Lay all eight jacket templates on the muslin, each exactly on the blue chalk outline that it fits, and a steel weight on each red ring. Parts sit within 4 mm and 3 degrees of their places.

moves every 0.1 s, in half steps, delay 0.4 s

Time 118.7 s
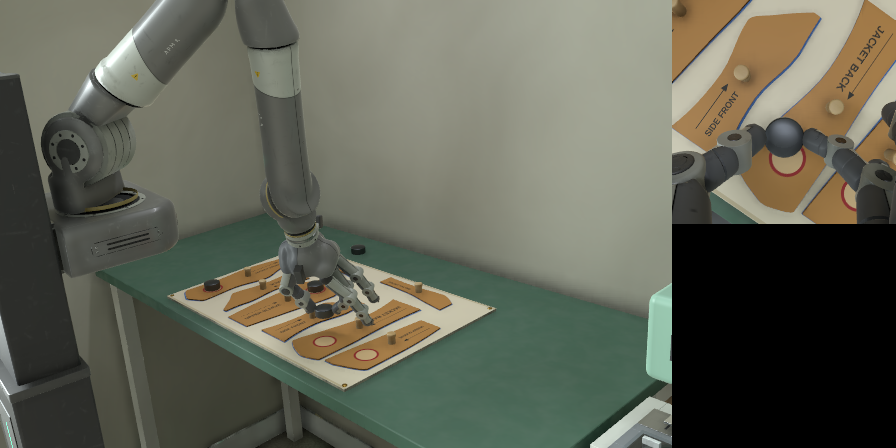C518 R484646579511593535596499472032t500472675i530595676m500527678r470595675e467486534

hold
R500512500
R501524498t500505499m500492498r500499501
R500524500m500493498r500500501
R498518499t500504499i500502499r500502500
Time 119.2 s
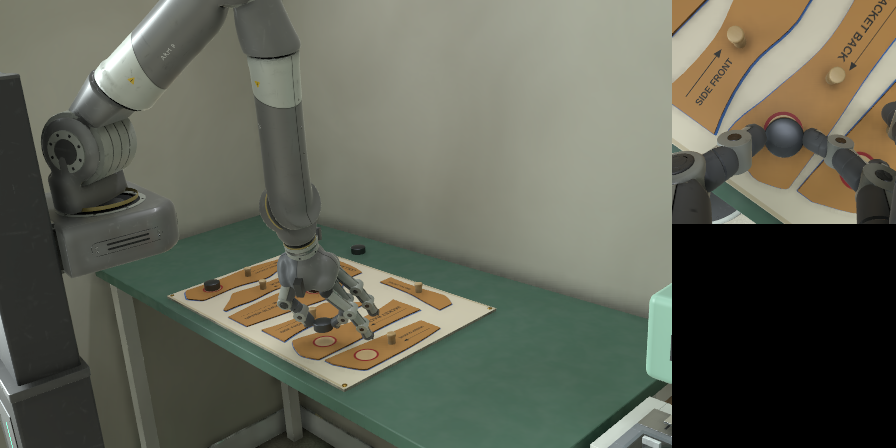C518 R484649573510593534596499474032t500472675i530595676m500527678r470595675e468488529

R498512499i500503498m500494499r500503498
R500508500t500503499m500496499
R502504501t500501500i500500501m500498500r500499500
R500502500t500499500i500498501m500501500r500498501
Rt500498500m500502500
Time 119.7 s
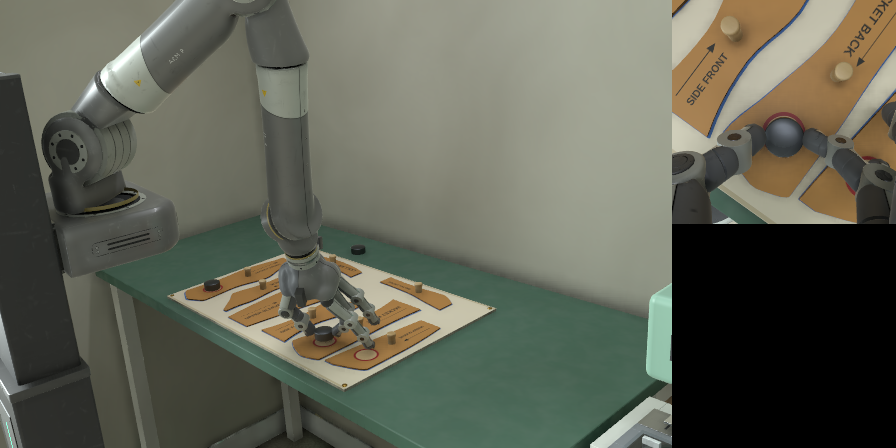C518 R484654573510593534596499474032t500471676i530595676m500527678r470596676e472492532

Rt500496500m500503500
Rt500495500m500504500
Rt500493500i500513493m500505500r500507496
Ri500520489m500504500r500516491
Ri500517490m500503500r500527483
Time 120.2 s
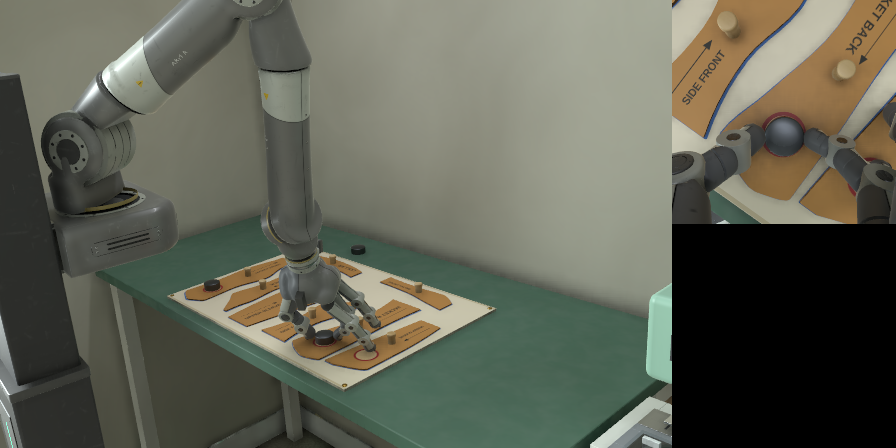C518 R484655573511593534596499474036t500470676i530595676m500529678r470597675e473493533

Ri500514490r500520487
Ri500511491r500510492
R500488503t500499500i500509493m500502500r500503497
R502466511r500502498
R504448528503502500500t500499500
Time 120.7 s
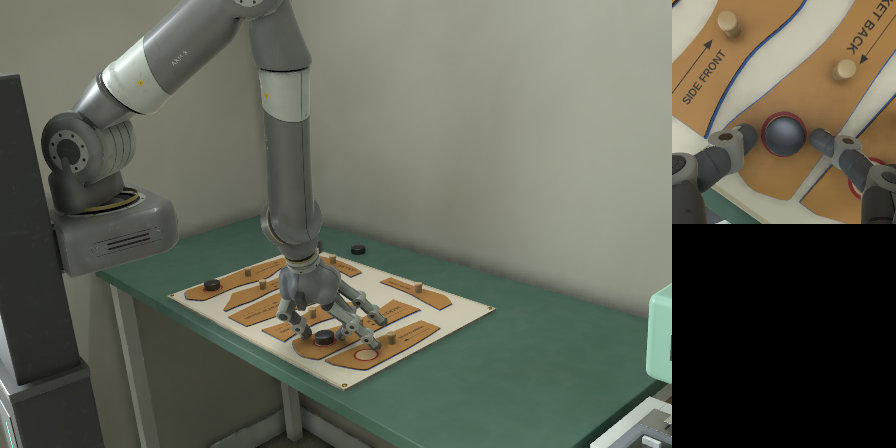C518 R484655572511593534596499473048t500463676i530612667m500535678r470613666e473493533

R507444552506504499500
R510458574508506499500
R514480592512508497500e504492562
R516494601516510495500e517508575
R514500602520510493500
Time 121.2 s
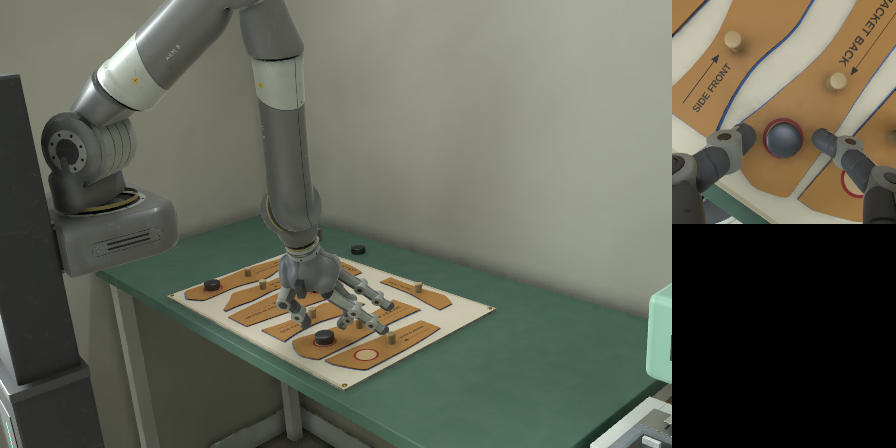C518 R485649576511593535596499473051t500462676i530624657m500537678r470624658e469488532

R514500599522510491500
R512502598519510491500
R514502599519510491500
R514502602516510492500
R516502601513510492500
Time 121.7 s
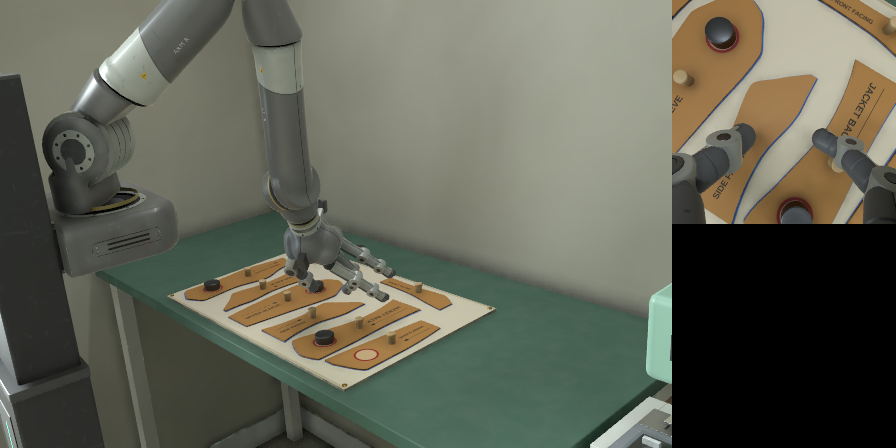C518 R488643601517588545594499465052t500462676i530624657m500537678r470624657e469486546

R514500602509510494500
R513500604504510498500
R514500602500510500500
R516500603494510501500
R516500603490510503500e450498602
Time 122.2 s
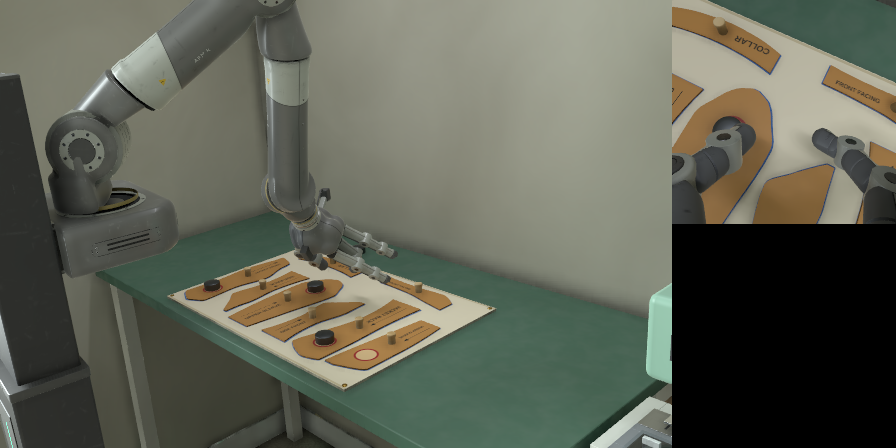C518 R492643630528578556590499456052t500462676i530624657m500537678r470624657e474494563

R515498605491510506500e442498603
R516496603488510506500e436504602
R518498605488510506500e428510601
R515500605491510506500
R513504601492510504500
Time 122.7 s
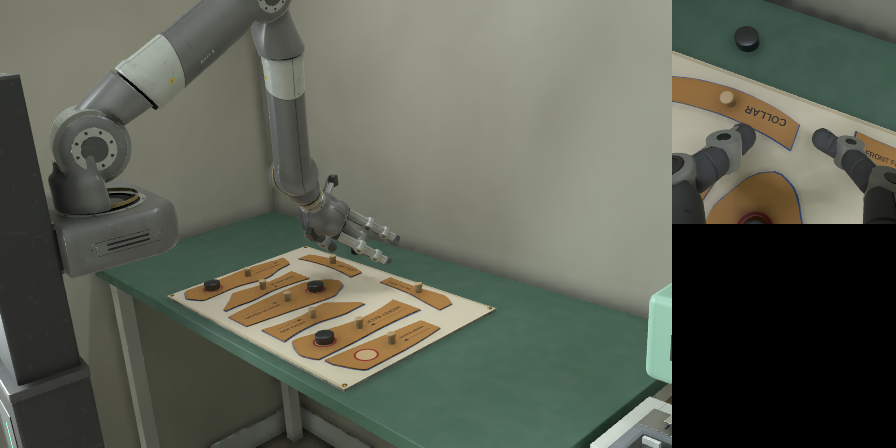C518 R497643659532579551585499448052t500462676i530624657m500537678r470624657e467496588

R511510590496508502500
R511518570498506499500
R510524544500506497500
R505520524
hold
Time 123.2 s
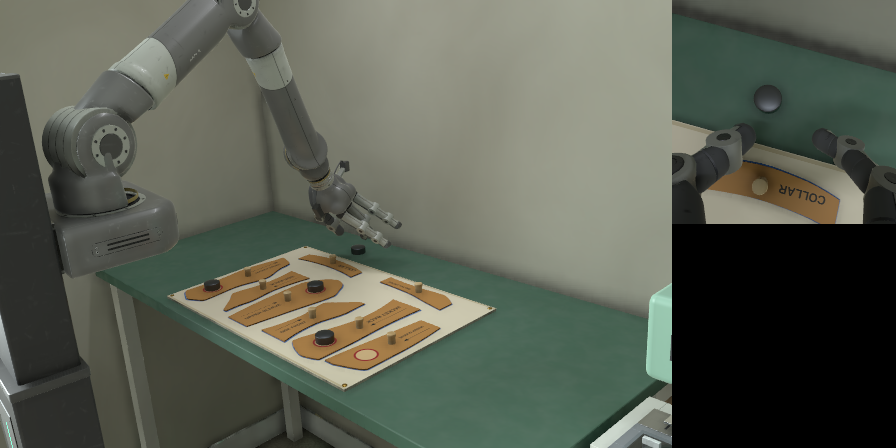C518 R501644688531586541580500440052t500462676i530624657m500537678r470624657e449502615

R502502497
hold
hold
hold
hold
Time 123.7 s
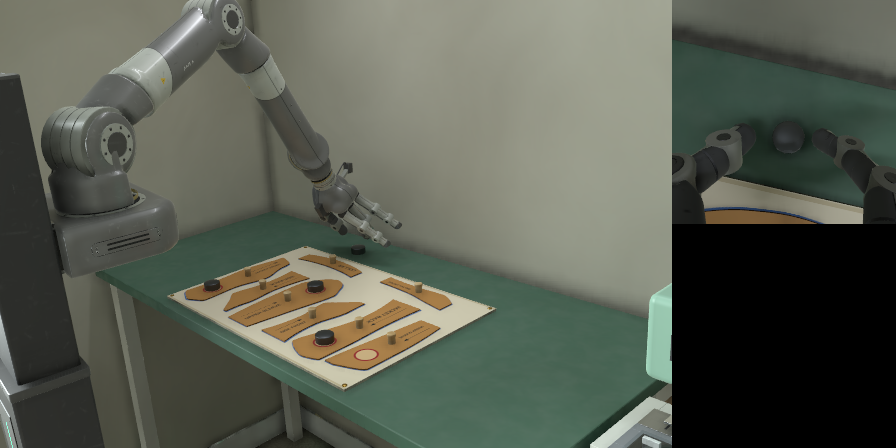C518 R502648699533586539578499437052t500462676i530624657m500537678r470624657e442510625

R502500497
hold
hold
hold
R503522500t500501500m500499500
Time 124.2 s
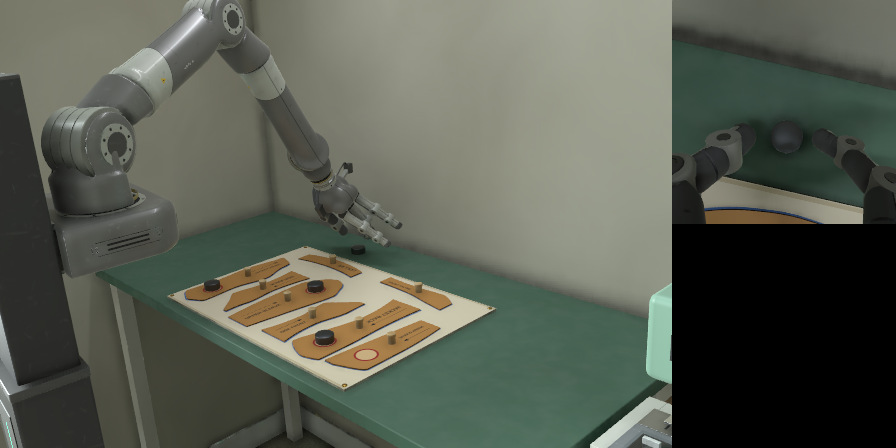C518 R503648699533586539578499437052t500462676i530624657m500537678r470624657e442510625

R506544499
R506546499
R503532500t500504500m500495500
R500516500t500512500m500487500
R500506500t500503500i500499501m500495499r500499500
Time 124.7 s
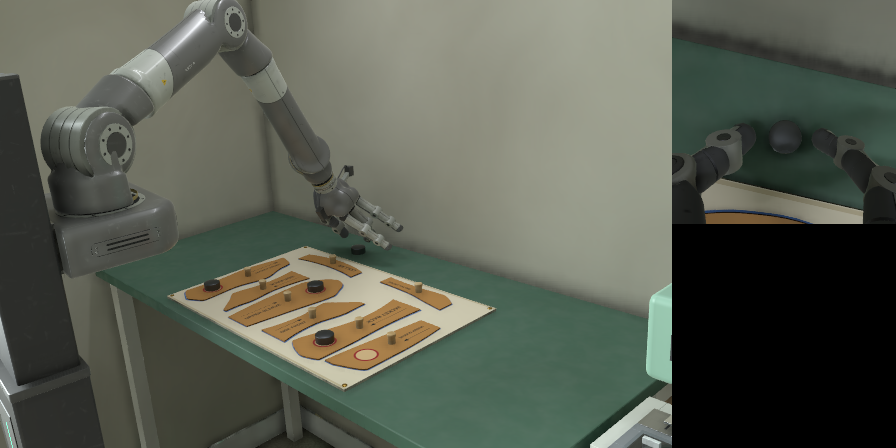C518 R503652699533586539578499437052t500462676i530624657m500537678r470624657e443512626

R498504499t500502500i500500499m500497500r500501499
Rt500505500m500499500r500501499
Rt500505500i500501499m500499500
Rt500505500m500500499
R501502498t500501500i500500501m500495499r500499501
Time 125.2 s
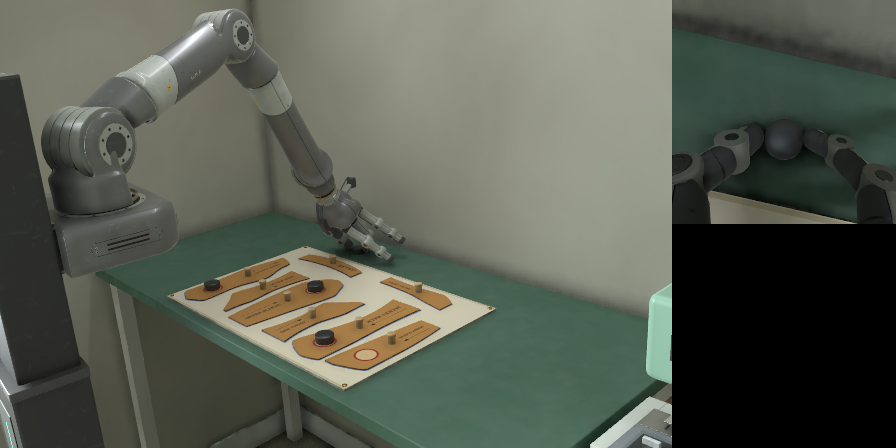C518 R504658699533586539578499437037t500468676i530624658m500528678r470623658e446518627

Rt500503498i500495504m500490497r500496504
Rt500506497i500493506m500486496r500493506
Rt500507498i500493506m500488497r500493506
R500500500i500492506m500490497r500492506
R501492498i500492506r500492506
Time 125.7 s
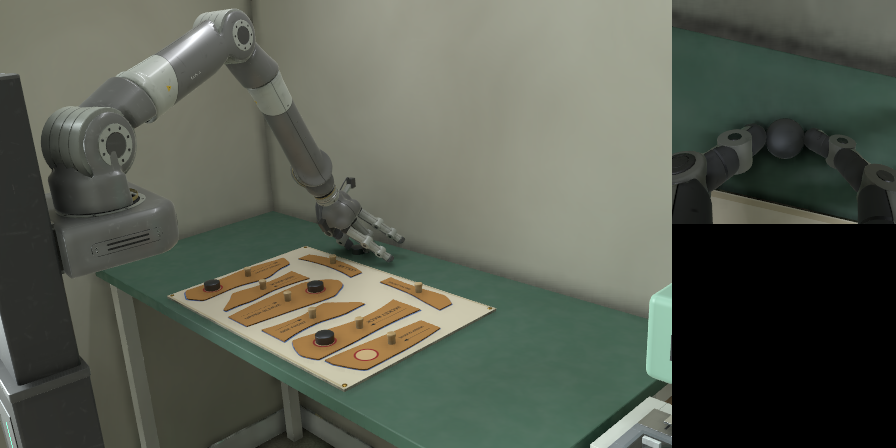C518 R504658699533586540578499437034t500471676i530625657m500528678r470624657e446518626

R501482496i500492506r500492506
R499464487500502500500i500492505m500492498r500492505
R500452473t500504499i500492505m500495499r500492505
R501450448501502498500t500503499i500496502m500496499r500496502
R501458424501504498500t500504499i500497501m500495499r500497502
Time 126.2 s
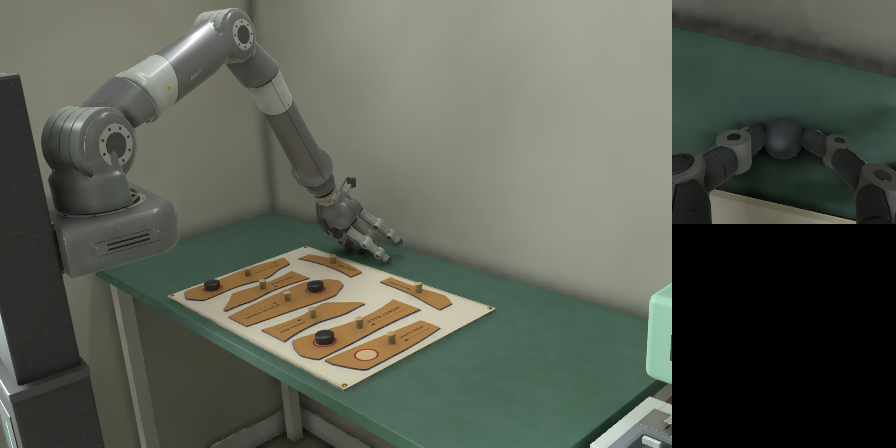C518 R504657698533586539578499437032t500471676i530613667m500526678r470613666e446518626

R499474407504506498500i500498501m500493498r500497501
R497490399505506496500t500505499i500496502m500492498r500496502
R500498396506506495500t500506498i500495503m500491497r500496502e547472433
R498500397506506495500t500507498i500494503m500490497r500495503e546480434
R497500396508506493500i500495502r500495502e546486434
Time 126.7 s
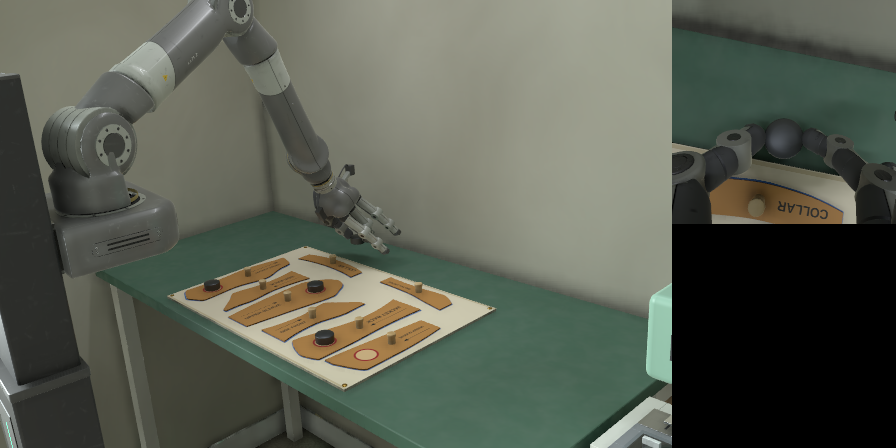C518 R504646685535585539576499434033t500471676i530604672m500527678r470604672e447504618

R498500394508508493500i500496502r500496502
R497500396506508495500r500497501
R498502397505506496500
R498502397504506498500
R500502396501506498500
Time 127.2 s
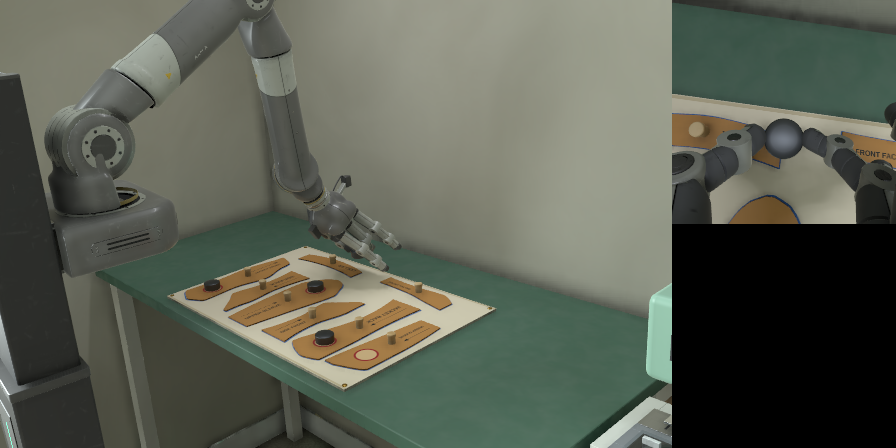C518 R504645655543580542571499430032t500471676i530597675m500526678r470597675e460496599

R500500396500506500500
R500500396499508502500
R500500396498508503500
R501498397496506505500e504486441
R501498397495506506500
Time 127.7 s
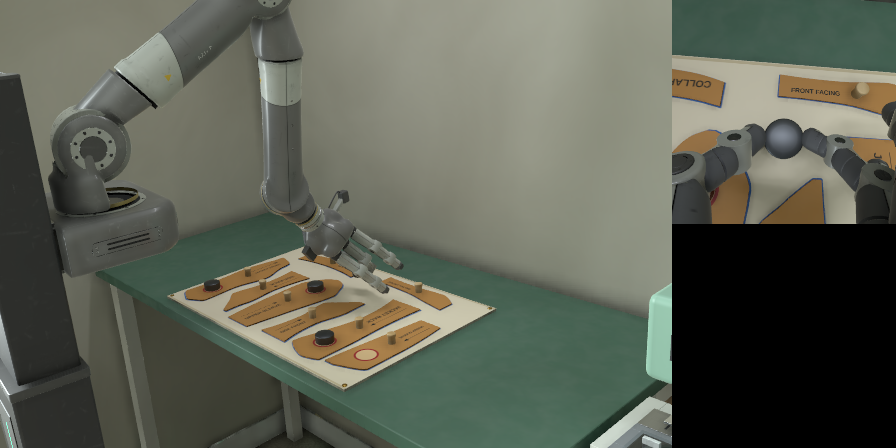C518 R503645626548577542567499425032t500471676i530595676m500526678r470595676e470495582

R500498396492506507500
R500498396492506507500
R500500398494508508500
R501500397494508508500
R502502400495506506500
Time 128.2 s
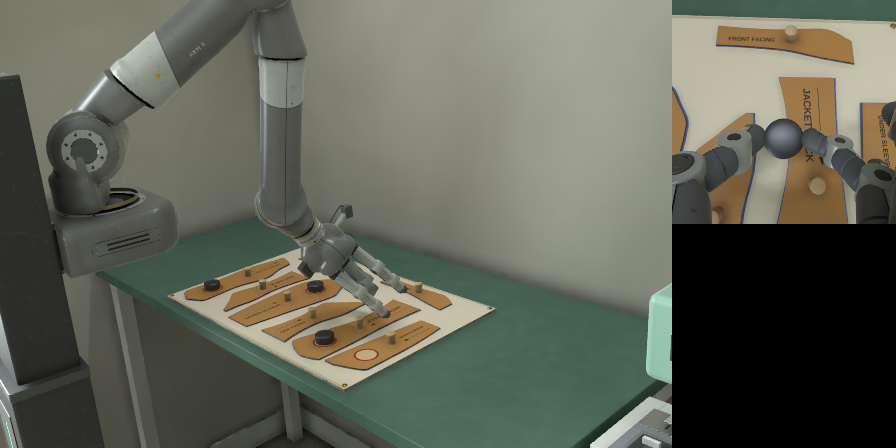C518 R503645597547580536562499421032t500471676i530595676m500526678r470595676e473492564

R500506406496506505500
R499510417496506505500e498504452
R499514440498504503500e503510465
R500516463e509516477
R500510480500502500500e507512490
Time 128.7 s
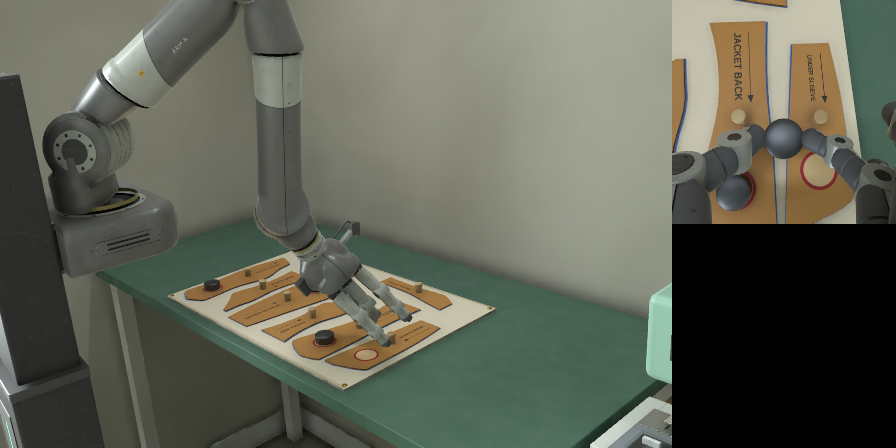C518 R503646568544585529557499418032t500471676i530595676m500526678r470595676e471488545

Re501504498
R500500500
hold
hold
hold
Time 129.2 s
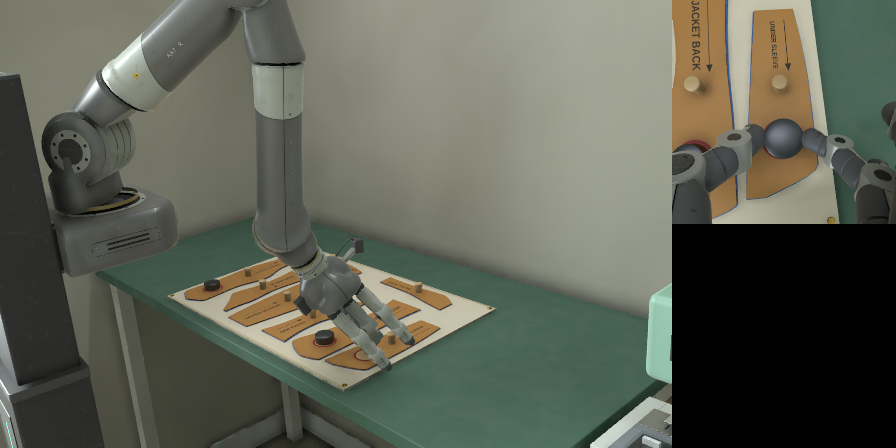C518 R503649556544586527554499416032t500471676i530595676m500526678r470595676e472491536

R497512500t500506499i500499500m500491498
R497524500t500505499i500500499m500492498
R500524500i500502499m500493498r500502499
R500518500i500504498r500504498
R499512502t500504499i500505498m500494499r500505498
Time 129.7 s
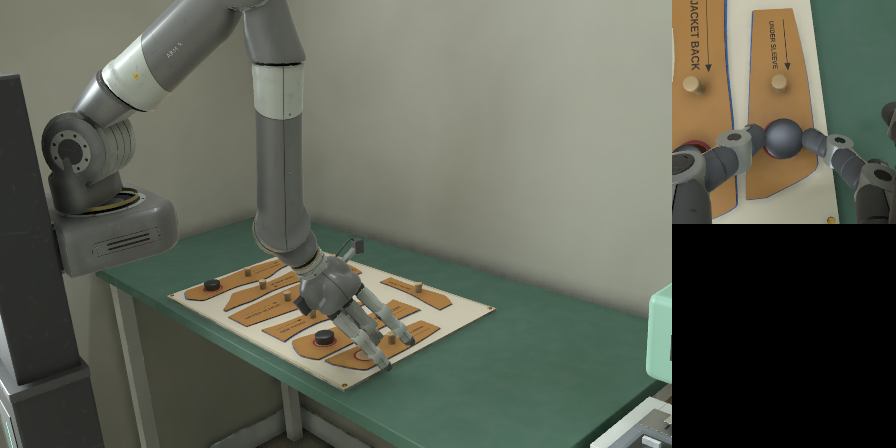C518 R503649556544586527554499416032t500471676i530595676m500526678r470595676e472491536

R499508502t500503499m500495499
R500506500t500501500i500499500m500498500r500499501
Rt500499500i500497501m500501500r500496502
Rt500498500m500502500
R500500500t500497500m500503500
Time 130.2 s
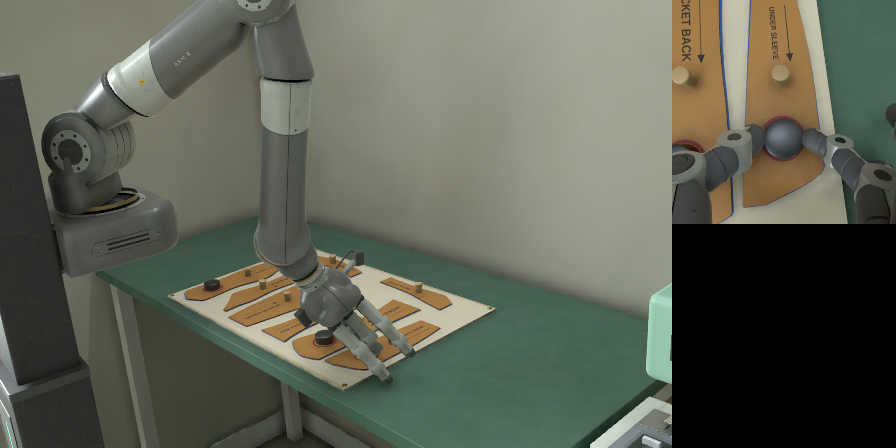C518 R503655556543586527554499416033t500471676i530599674m500527678r470599674e476497535

Rt500496500m500504500r500499500
Rt500493500i500512494m500506500r500514492
Ri500520489r500519489
Ri500517490r500520488
Ri500515489r500514490
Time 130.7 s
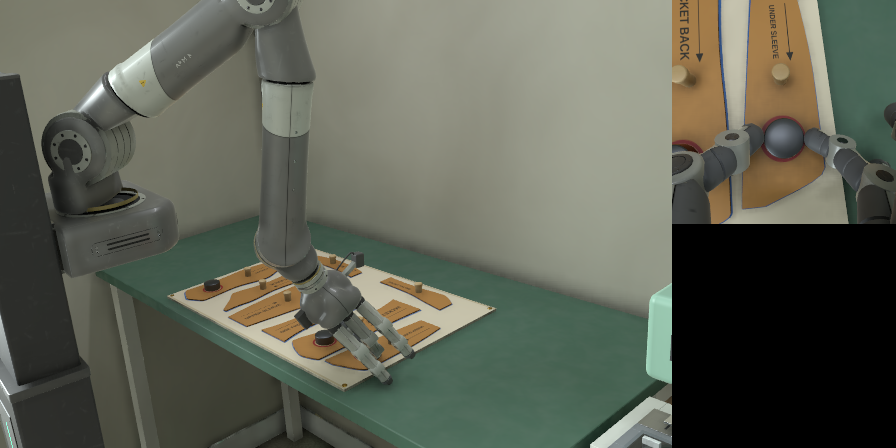C518 R503656556544586527554499416038t500469676i530597675m500530679r470596676e477498535

Ri500510492r500510492
Ri500507494
R499500502
Ri500502498r500504496
hold
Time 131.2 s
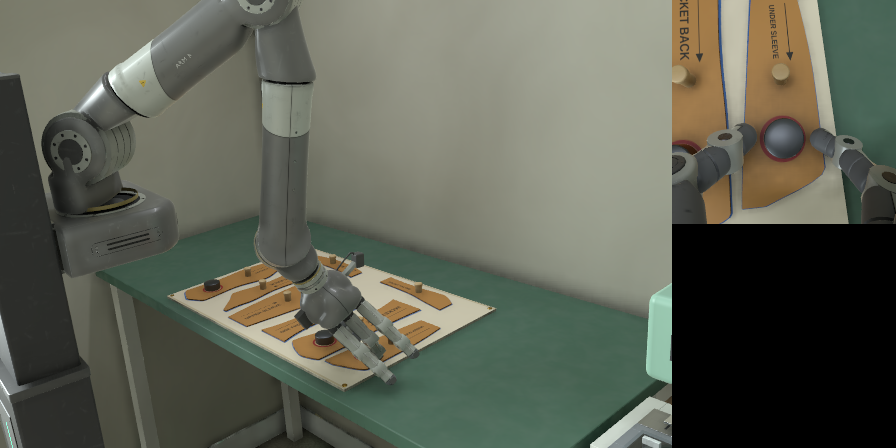C518 R503656556544586527554499416049t500462676i530619662m500535679r470619662e477498535

Rr500504497
Rr500503497
R500488500t500493500m500508500
R500466500t500488500m500513500
R500440500t500489500r500501499
R498418499
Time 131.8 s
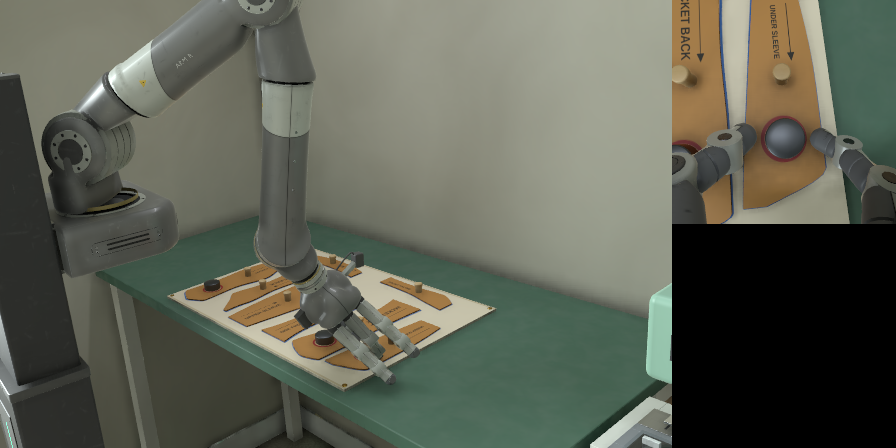C518 R503656556544586527554499416050t500462676i530624657m500535679r470622660e477498536

R498408499m500503499
R499410502e413420503
R500424500e420438504
R502444501
R501466498
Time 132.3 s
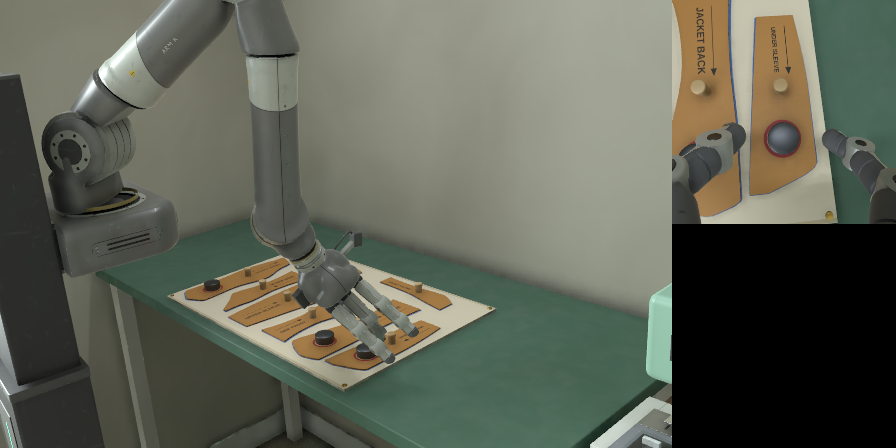C518 R503643556544586527554499416072t500452676i530624657m500547679r470624657e467485535

R501486498
hold
hold
hold
hold
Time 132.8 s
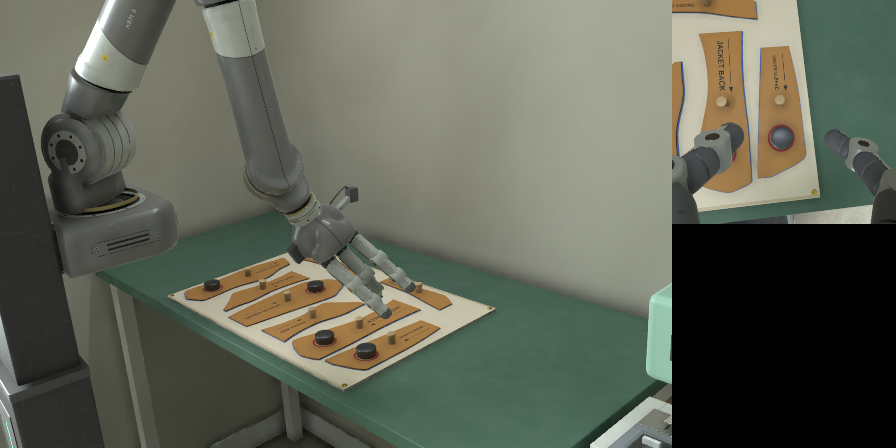C518 R503625556544586527554499416075t500451676i530624657m500548678r470625657e448470536

hold
hold
hold
hold
hold
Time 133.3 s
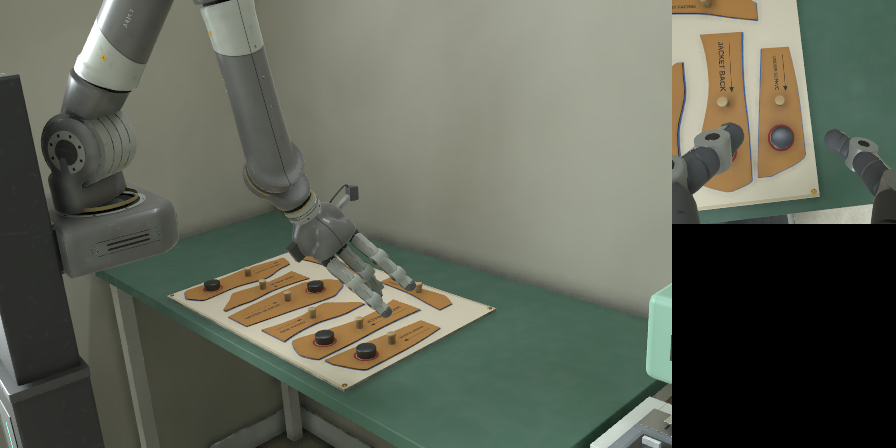C518 R503625556544586527554499416075t500451676i530624657m500548678r470625657e448470535

hold
hold
hold
hold
hold
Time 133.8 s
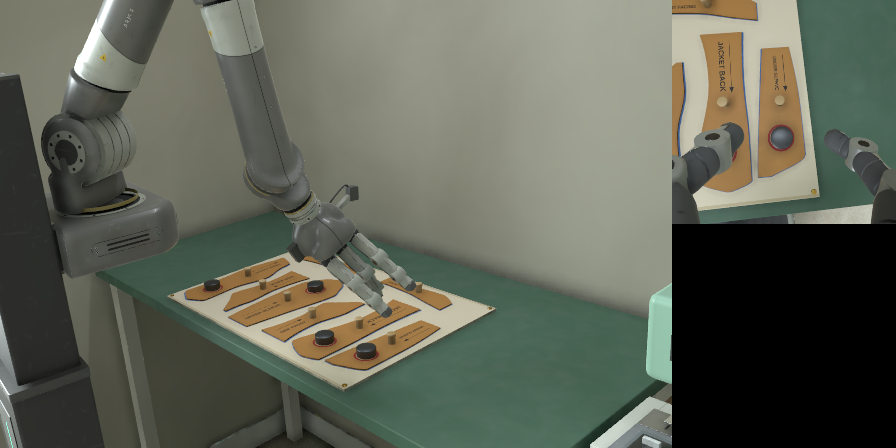C518 R503625556544586527554499416075t500451676i530624657m500548678r470625657e448470535

done
